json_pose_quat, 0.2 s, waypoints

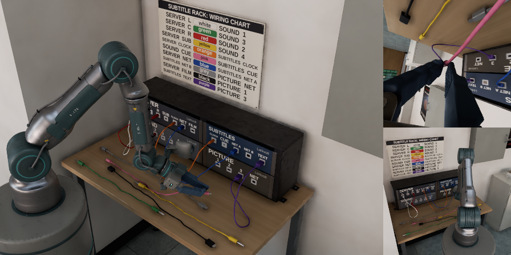R 398 -436 140, 31 -79 -52, 95 28 14, 10. Base. Camera -739 -980 1170, 76 39 -52, 46 -89 -1
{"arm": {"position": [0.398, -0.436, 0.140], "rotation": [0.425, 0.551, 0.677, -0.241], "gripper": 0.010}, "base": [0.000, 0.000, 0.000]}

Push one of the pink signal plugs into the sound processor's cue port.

{"arm": {"position": [0.420, -0.387, 0.162], "rotation": [0.443, 0.493, 0.720, -0.205], "gripper": 0.007}}
